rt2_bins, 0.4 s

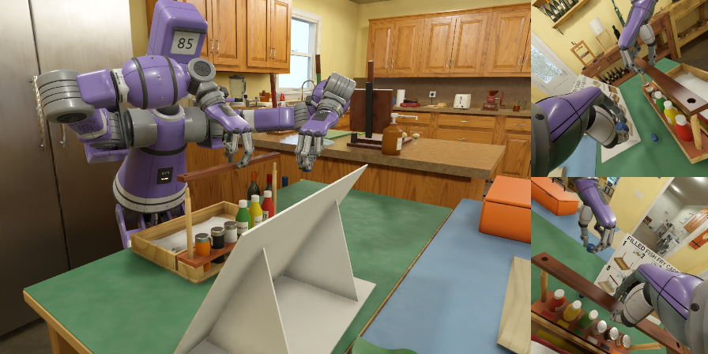R 496 32 242, 0 0 -100, 95 31 0, 18, tips 15 29 125, 24 62 125, 6 62 125, -11 43 56. L 568 195 229, 1 -10 -99, -39 92 -10, 12, tips 16 -34 124, 25 -62 125, 5 -61 124, -11 -43 56. Base. Camera 1218 -372 424, -80 54 -26, 56 83 1

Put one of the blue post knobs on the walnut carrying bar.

0 129 130 123 128 128 128 245 128 128 128 128 128 128 128 128 128 128 128 128 128 128 128 128 128 128 255 128 128 128 128 128 128 128 128 128 128 128 128 128 128 128
